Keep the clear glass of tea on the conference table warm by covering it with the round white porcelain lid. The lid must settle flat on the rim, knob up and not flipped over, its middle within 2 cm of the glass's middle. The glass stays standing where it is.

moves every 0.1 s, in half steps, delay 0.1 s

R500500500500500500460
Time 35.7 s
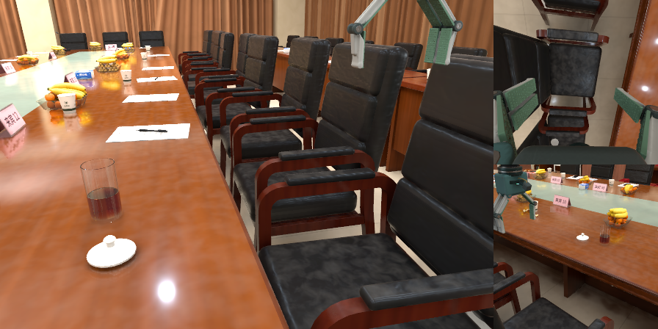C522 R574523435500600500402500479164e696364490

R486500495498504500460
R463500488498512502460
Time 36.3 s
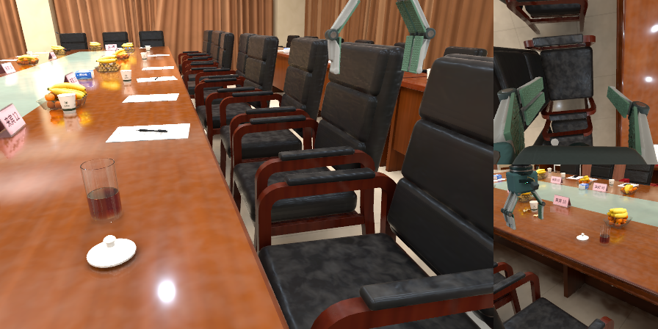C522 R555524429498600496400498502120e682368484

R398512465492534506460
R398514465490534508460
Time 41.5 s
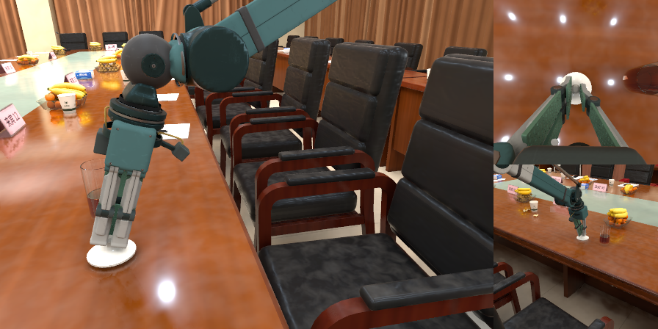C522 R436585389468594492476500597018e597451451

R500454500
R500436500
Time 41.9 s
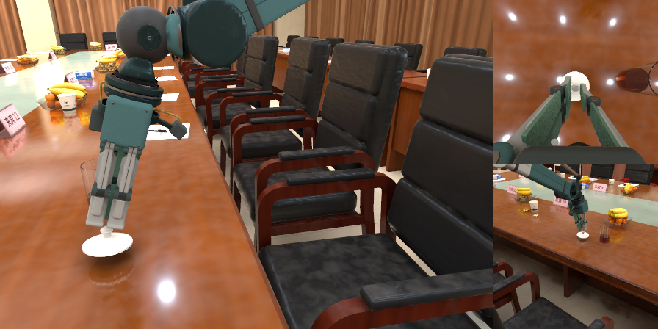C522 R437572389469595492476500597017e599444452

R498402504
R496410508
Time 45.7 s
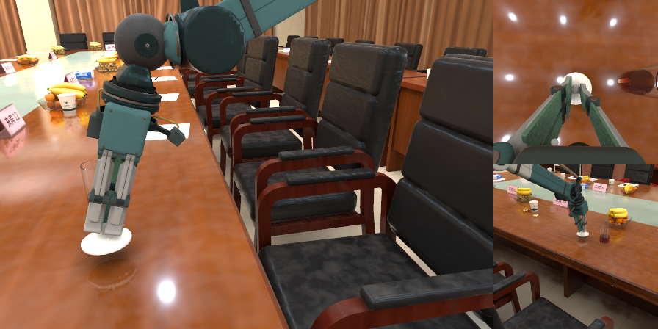C522 R436574388469595492476500597019e598447451

R500406502
R498402506
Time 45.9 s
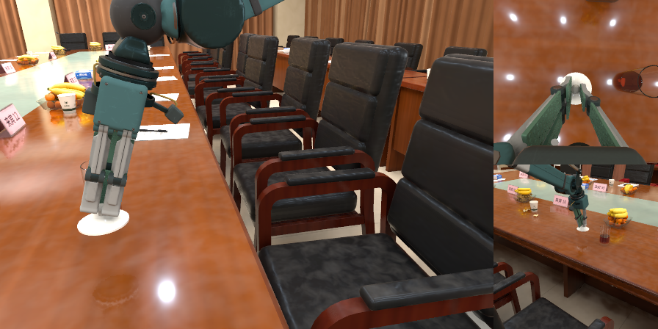C522 R436564389469595492476500597019e600442452

R495404514
R488410531
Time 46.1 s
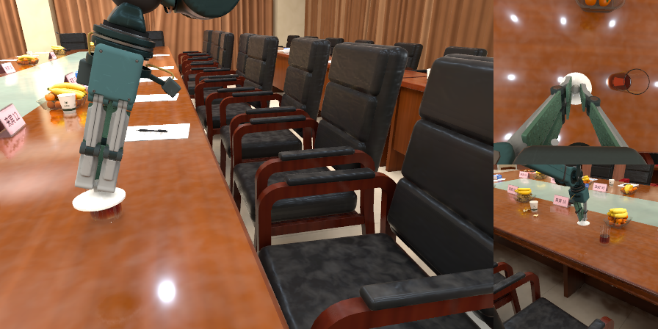C522 R435556389469595492476500597019e601440453

R479422551
R471444570
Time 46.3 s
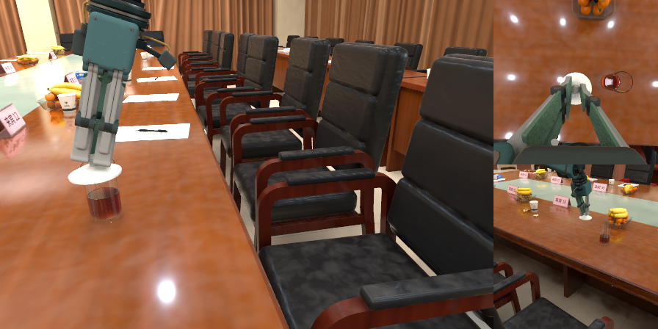C522 R433544395469595492476500597019e603435457

R468466584
R465486592
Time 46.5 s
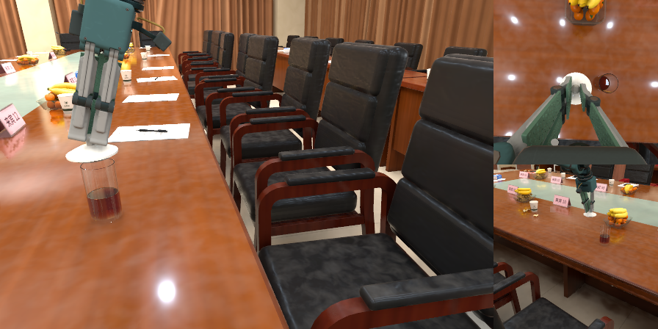C522 R429540405469595492476500597019e602433461

R464496590
R468502578
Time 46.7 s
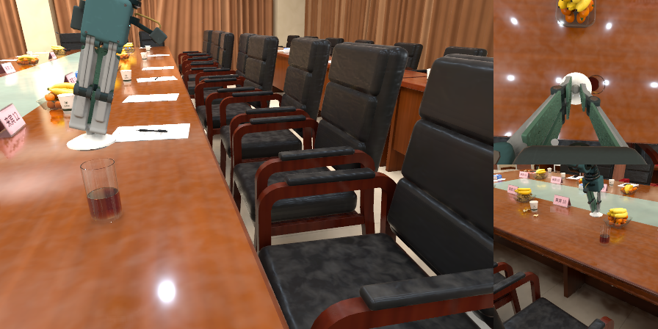C522 R425539415468595491476501597019e601434466

R475502563502500500500
R484502543
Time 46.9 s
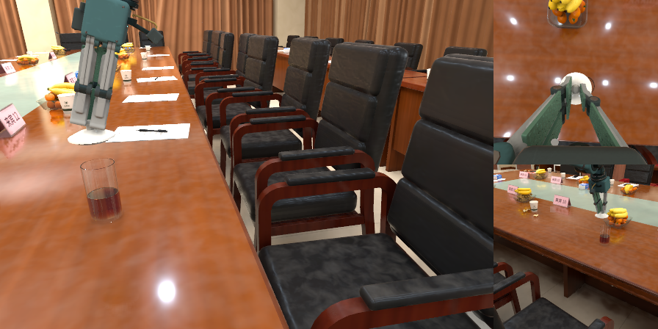C522 R423539422469595491475501597019e599435469

R489502529
R493500516
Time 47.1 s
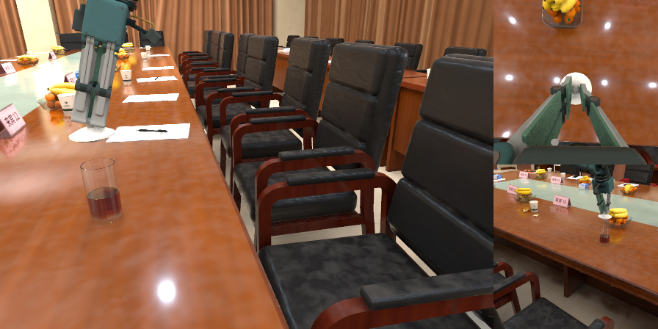C522 R422540425469595492475500597019e598435470

R496500508
hold
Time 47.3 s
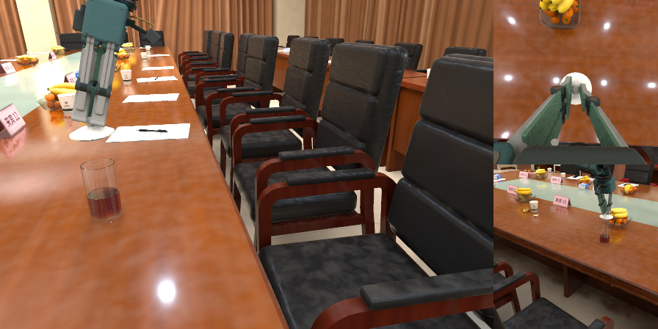C522 R421540426469595492475500597019e598436471

hold
hold
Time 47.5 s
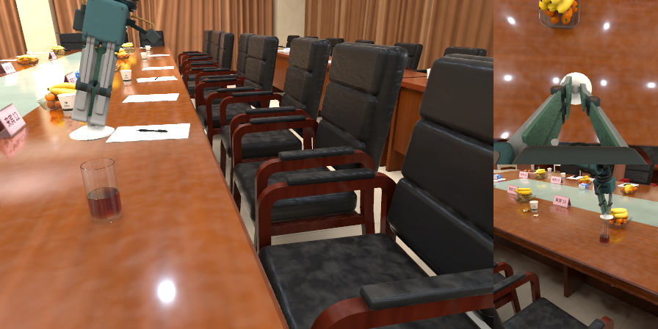C522 R421540426468595492476500597019e598436471

R500500500
R500504500
R500522498
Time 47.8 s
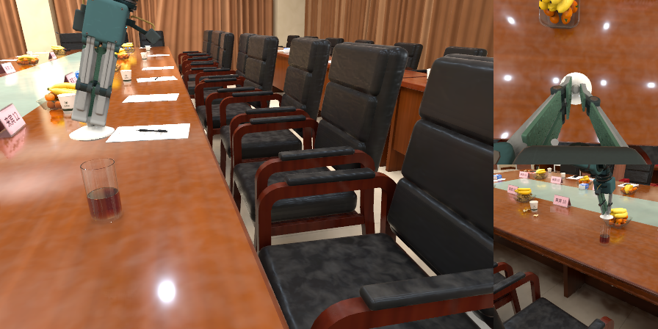C522 R421540426469595492476500597019e598436471

R500542496
R498550496
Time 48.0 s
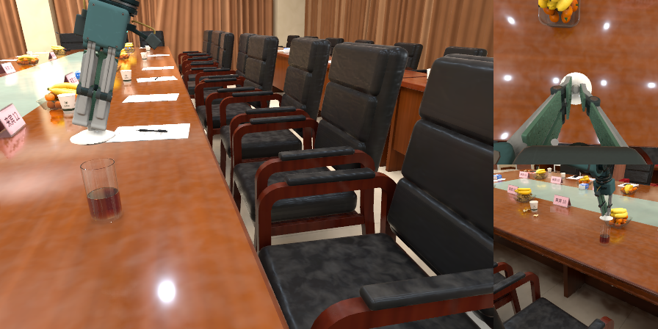C522 R421545426468594492476500597019e597437470

R500544498
R500534500
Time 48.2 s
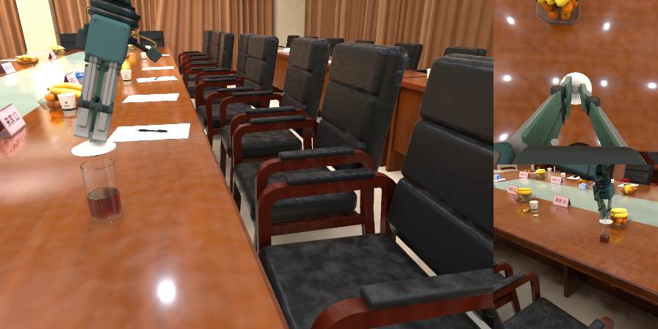C522 R421549426468594492476500597019e597438470

R500526500
R500518500
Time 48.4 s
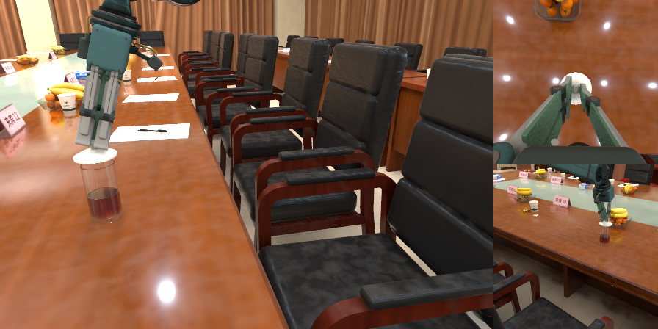C522 R421553426468594492476500597019e596440470

R500512500
hold
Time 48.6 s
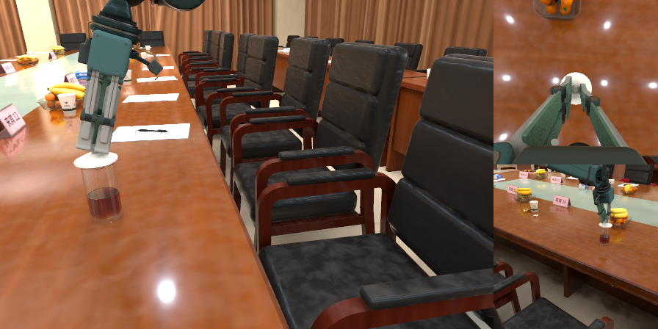C522 R421555426468595492476500597019e595441470

hold
R500502500500500500540
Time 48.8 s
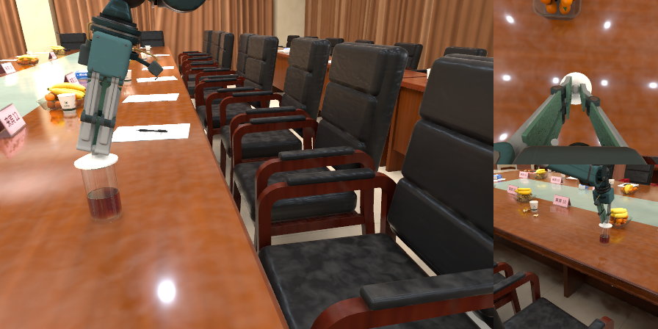C522 R421555426469595492476500597019e595441470

R500502500500500500540
R500500500500500500540
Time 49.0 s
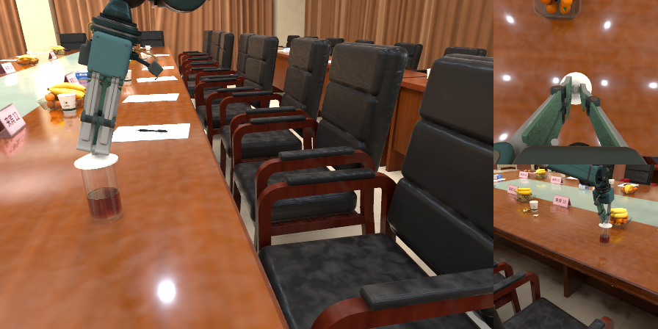C522 R421555426468595492476500597019e595441470

R500500500500500500540
R500500500500500500540
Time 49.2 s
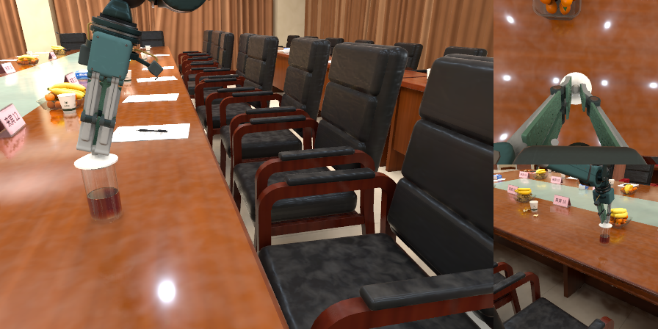C522 R421555426468595492476500597035e595441470

R500500500500500500535
hold
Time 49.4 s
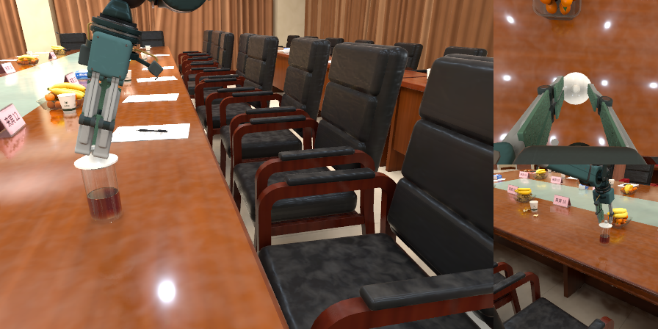C522 R421555426468595492476500597059e595441470

hold
hold
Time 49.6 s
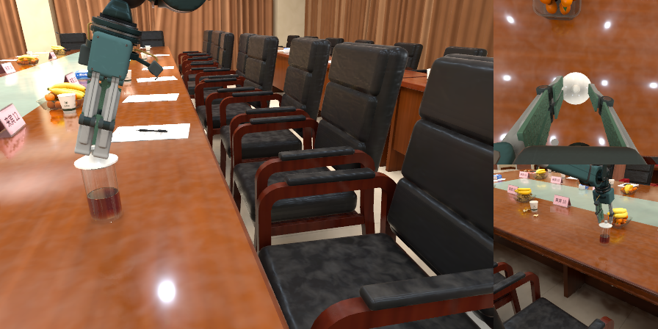C522 R421555426468595492476500597066e595441470

hold
R502498500
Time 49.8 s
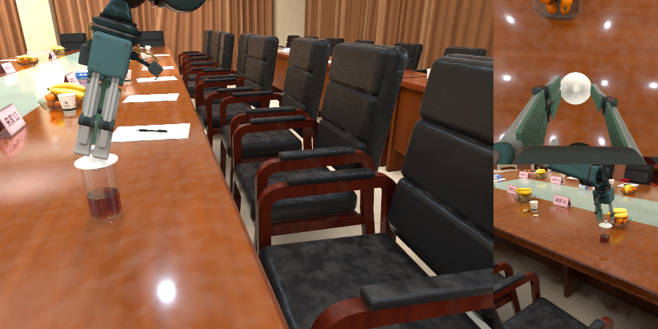C522 R421555426468595492476500597070e595441470

R506484502
R512466503
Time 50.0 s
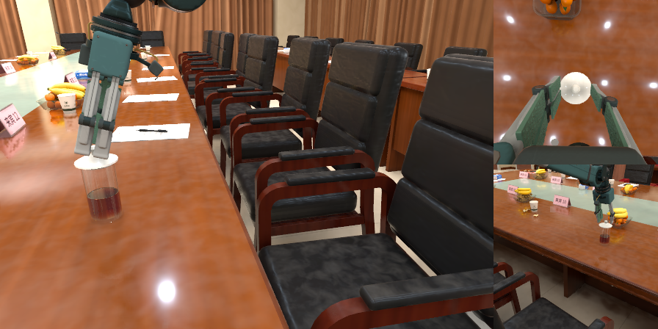C522 R421553426468595492476500597070e596440470

R524446505
R534432508
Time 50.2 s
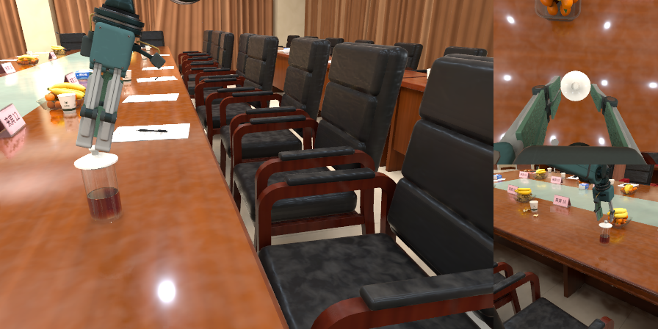C522 R423549426468595492476500597070e597438470

R543430512
R547438512
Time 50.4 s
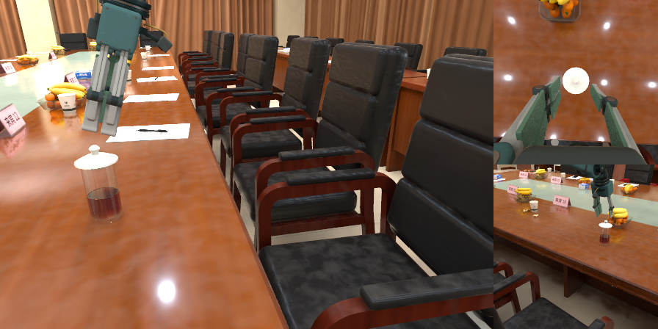C522 R427541427468594492476500597070e601431471

R545450510
R537462510
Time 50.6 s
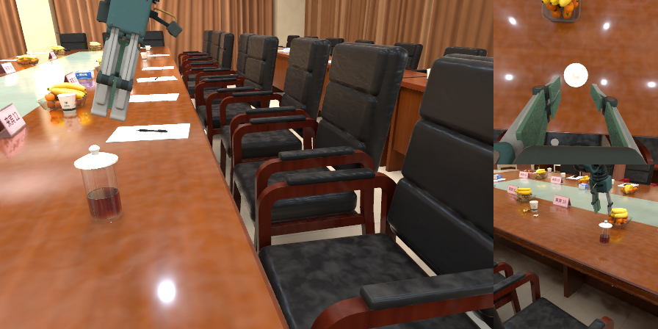C522 R434533429468594492476500597070e608419473

R524478507
R516486503
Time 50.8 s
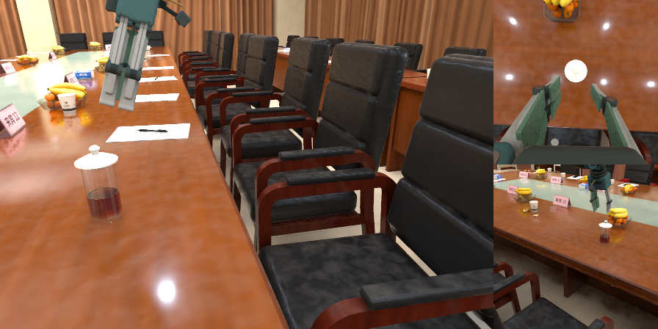C522 R436531430468594492476500597070e610417473

R508494502
hold
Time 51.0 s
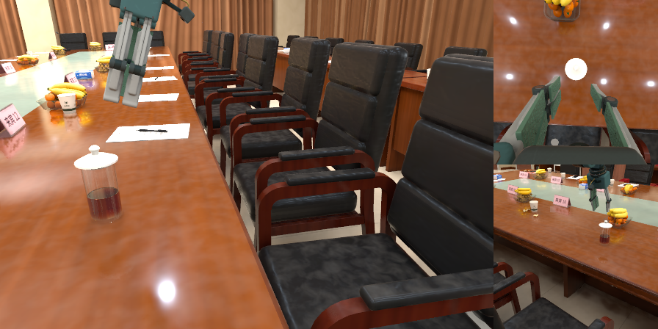C522 R438530430468594492476500597070e612415474

hold
hold
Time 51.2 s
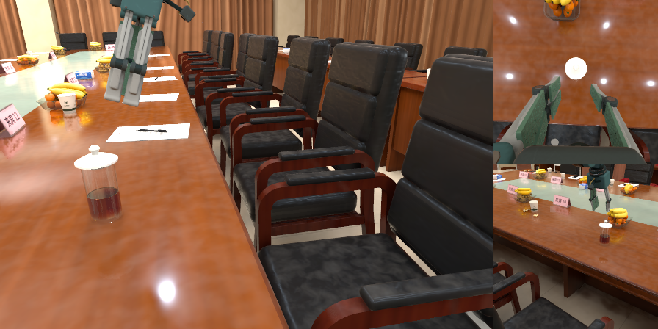C522 R438530430468594492476500597070e612415474

hold
hold
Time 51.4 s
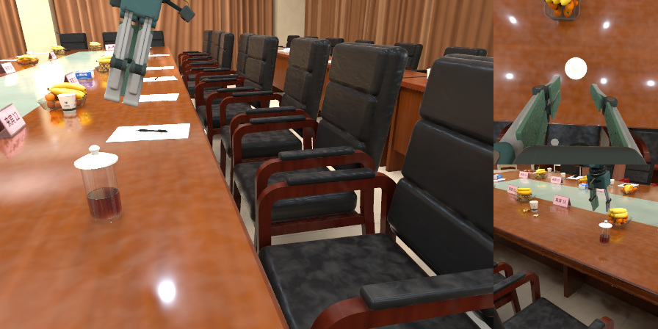C522 R438530430468595492476500597070e612415474

hold
hold
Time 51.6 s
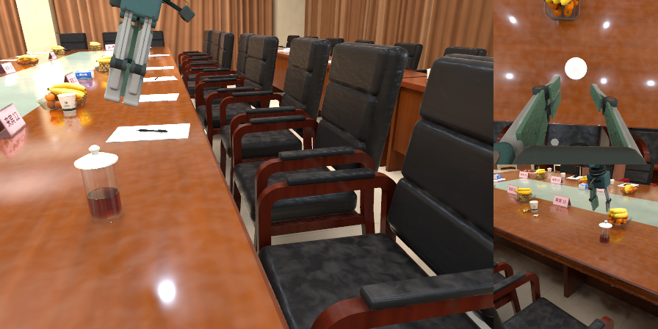C522 R438530430468595492476500597070e612415474

hold
hold
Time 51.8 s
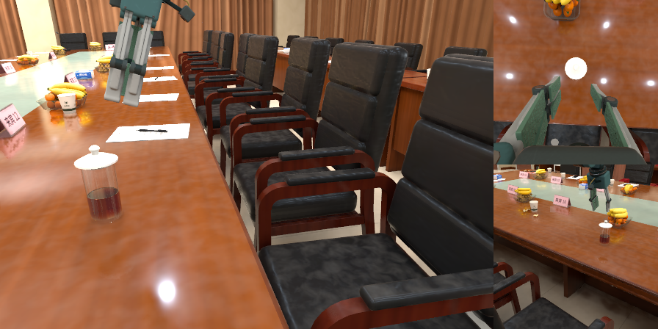C522 R438530430468595492476500597070e612415474

hold
hold
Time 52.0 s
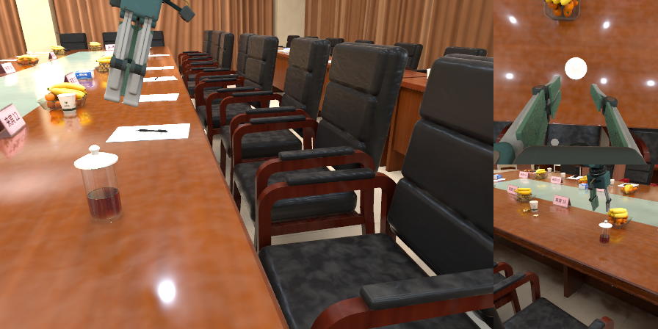C522 R438530430468595492476500597070e612415474

done
